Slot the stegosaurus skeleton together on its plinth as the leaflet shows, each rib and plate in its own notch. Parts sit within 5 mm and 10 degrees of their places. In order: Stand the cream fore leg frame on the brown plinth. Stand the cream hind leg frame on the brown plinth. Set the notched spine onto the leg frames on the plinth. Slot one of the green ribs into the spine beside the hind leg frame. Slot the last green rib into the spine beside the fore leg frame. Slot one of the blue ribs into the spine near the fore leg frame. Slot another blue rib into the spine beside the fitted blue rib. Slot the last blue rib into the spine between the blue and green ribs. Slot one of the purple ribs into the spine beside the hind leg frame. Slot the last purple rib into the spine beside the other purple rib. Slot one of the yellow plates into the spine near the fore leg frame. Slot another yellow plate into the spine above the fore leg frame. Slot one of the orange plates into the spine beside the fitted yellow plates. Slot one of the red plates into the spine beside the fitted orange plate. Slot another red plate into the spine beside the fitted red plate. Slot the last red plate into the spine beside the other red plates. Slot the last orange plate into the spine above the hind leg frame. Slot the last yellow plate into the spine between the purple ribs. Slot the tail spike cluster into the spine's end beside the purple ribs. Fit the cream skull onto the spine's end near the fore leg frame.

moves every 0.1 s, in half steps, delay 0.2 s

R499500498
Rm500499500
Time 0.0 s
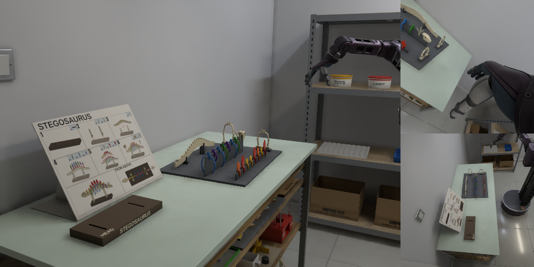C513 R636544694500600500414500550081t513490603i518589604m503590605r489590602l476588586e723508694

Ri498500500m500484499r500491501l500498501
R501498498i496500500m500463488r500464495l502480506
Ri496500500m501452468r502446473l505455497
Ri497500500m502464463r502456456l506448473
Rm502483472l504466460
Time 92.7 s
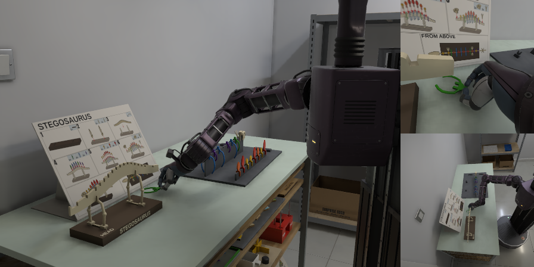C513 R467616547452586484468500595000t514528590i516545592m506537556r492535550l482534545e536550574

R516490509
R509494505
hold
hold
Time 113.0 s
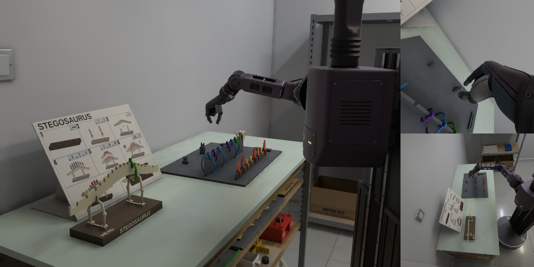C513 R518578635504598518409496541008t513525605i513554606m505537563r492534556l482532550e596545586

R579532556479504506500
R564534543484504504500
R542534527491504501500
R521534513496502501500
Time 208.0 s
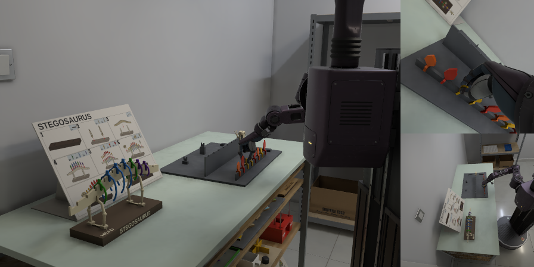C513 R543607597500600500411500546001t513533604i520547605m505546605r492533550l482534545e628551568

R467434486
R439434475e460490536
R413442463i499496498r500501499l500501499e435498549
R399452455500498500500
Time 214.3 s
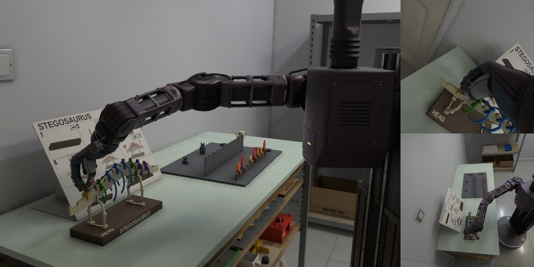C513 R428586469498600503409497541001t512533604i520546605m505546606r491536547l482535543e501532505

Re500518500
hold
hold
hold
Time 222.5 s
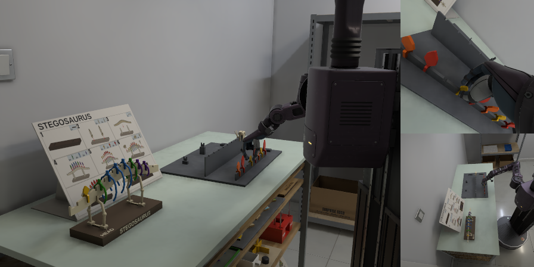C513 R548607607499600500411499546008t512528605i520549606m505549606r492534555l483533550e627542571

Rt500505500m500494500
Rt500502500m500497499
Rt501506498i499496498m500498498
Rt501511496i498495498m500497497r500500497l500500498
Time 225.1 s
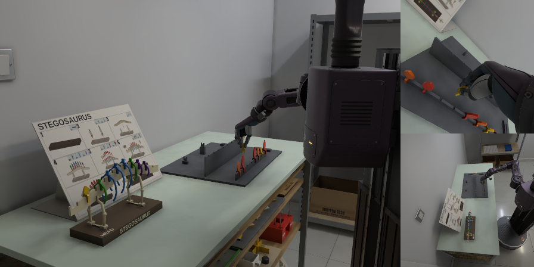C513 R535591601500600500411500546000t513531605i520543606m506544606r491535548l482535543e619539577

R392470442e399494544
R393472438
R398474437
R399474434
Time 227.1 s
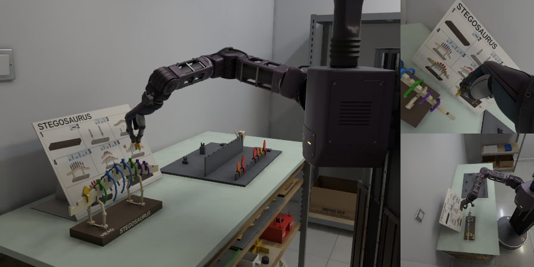C513 R447570525501600499410501544000t513532604i521544606m506544605r491536547l482535543e518514558

R458492385499498502500e449500401
R462496384e457496395
R465502383e463498388
R469504384e470506386
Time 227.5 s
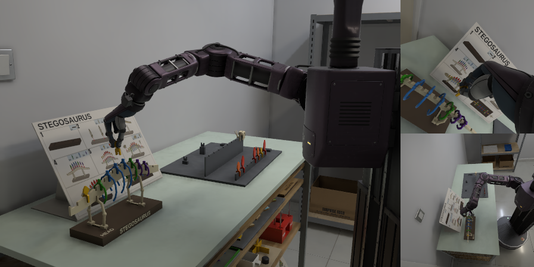C513 R438568503501600498410501543000t513532604i521544606m506544605r491536547l482535543e507512537

R476516394e476522399
R485526412e484530416
R491536441
R497538470
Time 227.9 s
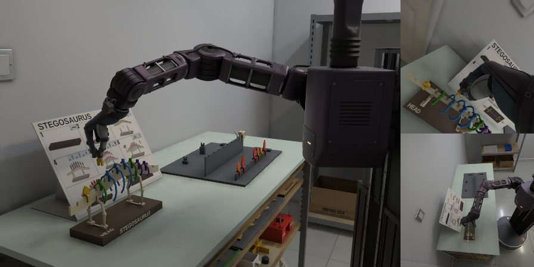C513 R432570482501600498410501543000t513532604i521544606m506544605r491536547l482535543e502515517

R499532489
R501524496
R501512498
R502506499
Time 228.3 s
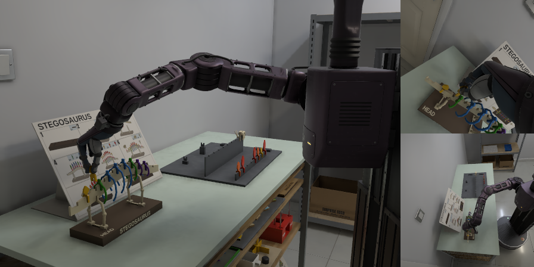C513 R431577476500600498410501543000t513532604i521544606m506544605r491536547l482535543e501519513

hold
hold
hold
hold
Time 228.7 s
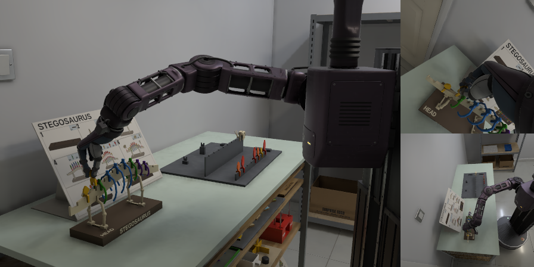C513 R430579476500600498410501543000t513532604i521544606m506544605r491536547l482535543e501521513

hold
R504498499
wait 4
R504500499501500504500
R506502502501502511500
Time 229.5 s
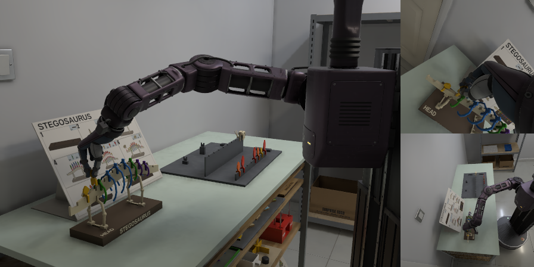C513 R431579476500600498410501543000t513532604i521544606m506544605r491536547l482535543e501520513

R508504502500504515500
R508504502500504513500
R506504500500502508500
R502506499
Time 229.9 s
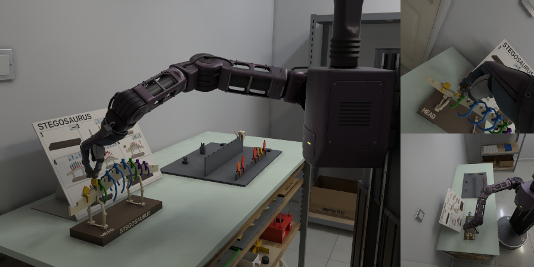C513 R432580477492600498411494544000t513532604i521544606m506544605r491536547l482535543e501520515

R502508499
R501510498
R502508499
R502508499
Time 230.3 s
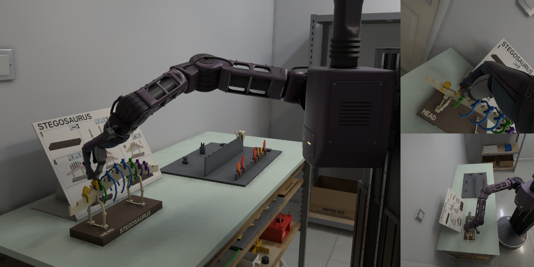C513 R432581477491600498411493545000t513532604i521544606m506544605r491536547l482535543e501520516

R502508499
R502510499
R502510499
R502508499
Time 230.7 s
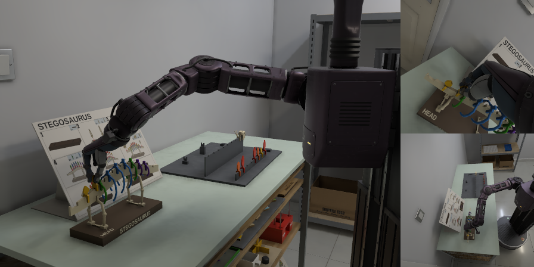C513 R432583477491600498411493545000t513532604i521544606m506544605r491536547l482535543e501521516

R501506498
R501504498
hold
hold
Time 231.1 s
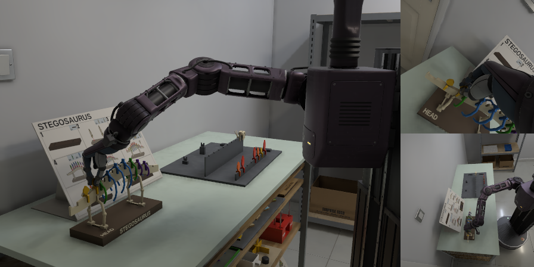C513 R432584477491600498411493545000t513532604i521544606m506544605r491536547l482535543e501522516

Rt501508498i499496499m499497499
Rt500503499i500499499m500499499
Rt500499500i500501500m500501500
Rt500497500i500505501m500503500
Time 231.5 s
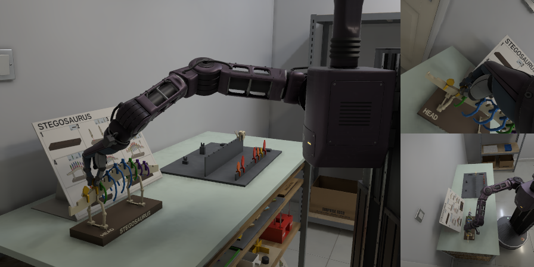C513 R432585477491600498411493545001t513531605i521544606m506545606r491536547l482535543e501522515

Rt500496500i500506501m500505500
Rt500493499i500510499m500508500r500500503l500499501
Rt500495500i500510499r500499503l500498505
Rt500499500r500498506
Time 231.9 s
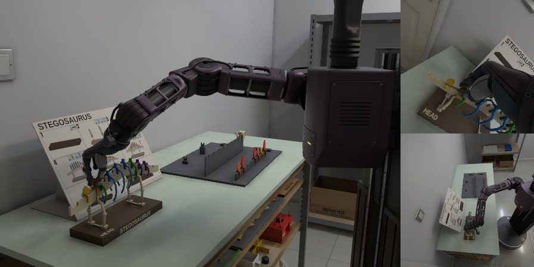C513 R431585477491600498411493545009t513527605i520547607m506550605r491536548l482535543e501523515

Ri500503500l500499502
R502498499r500500503l500500501
Ri500499500r500500502l501500501
Rr500500502
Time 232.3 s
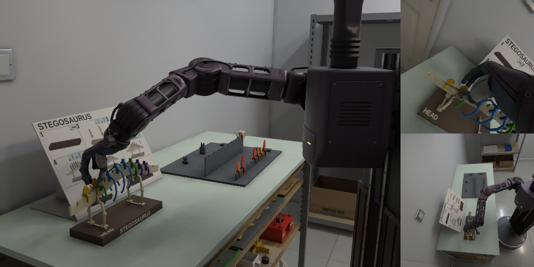C513 R432585477491600498411493545016t513525605i520553606m506554605r492534554l482533548e501523515

Rl501500501
Rl500500502
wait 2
R502494499
R502486499e501486496
R501466502
R500450513
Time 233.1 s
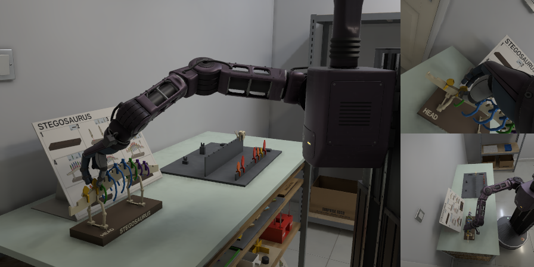C513 R432584477491600498411493545015t513525605i520553605m506554605r492534555l482533550e501521515

R495446543
R494454575501500498500
R494470603
R499484615501500498500e521484584
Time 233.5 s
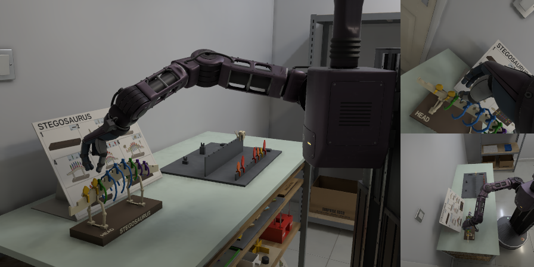C513 R431574484491600499411493545015t513525605i520553605m506554605r492534555l482533550e503516522

R506494619e524486585
R512498619501502498500e531490585
R523504618e536498588
R532506614501500496500e542500588
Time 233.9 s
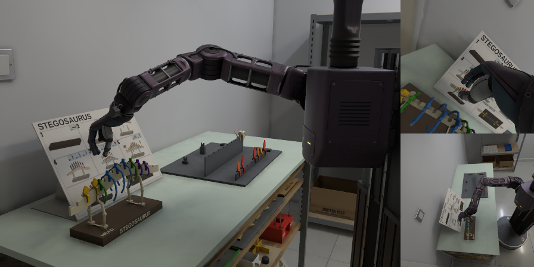C513 R431573508492600499411494545015t513525605i520553605m506554605r492534555l482533550e508513539

R544510610e548500588
R551510606501500496500e557502586
R561512600e562506584
R570514594e571516584
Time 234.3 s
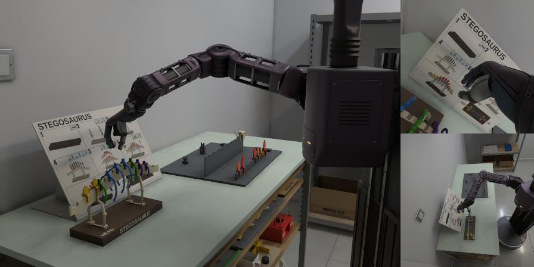C513 R439575530494600499411495545015t513525605i520553605m506554605r492534555l482533550e517513557

R580516587501500498500e579526585
R588516581501500496500
R594516575
R597518565
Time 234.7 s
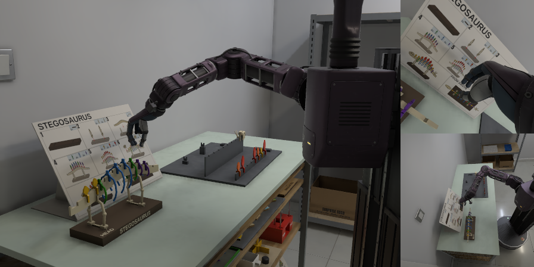C513 R451577546495600499411496545015t513525605i520553605m506554605r492534555l482533550e528516569

R601518558501502496500e603544559
R605518555e610544550
R608518550
R612518545499500498500
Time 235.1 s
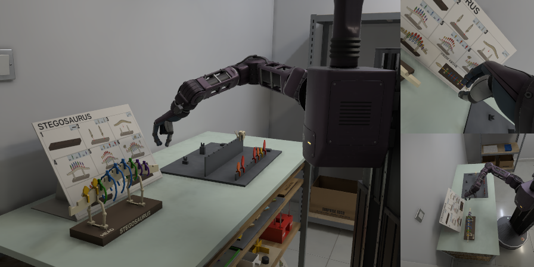C513 R473581561497600500411497545015t513525605i520553605m506554605r492534555l482533550e553525585

R614520539499500496500
R613520534
R617522529
R615520527501500498500
